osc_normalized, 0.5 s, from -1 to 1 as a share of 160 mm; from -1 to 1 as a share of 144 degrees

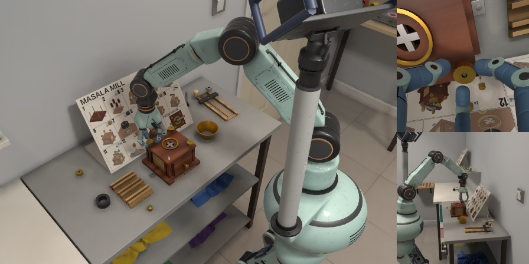R 475 266 120, 0 0 -100, 69 72 0, 31, tips 0 -24 146, 20 12 146, -21 12 146. Base. Camera -310 814 1049, 51 -52 -68, -70 -71 2

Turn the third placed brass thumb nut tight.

[-0.003, 0.014, -0.001, 0.000, 0.000, 0.434, 0.56, 0.000, 0.000, 0.000, 0.000, 0.000, 0.000, 0.000, 0.000, 0.000, 0.000, 0.000, 0.000]
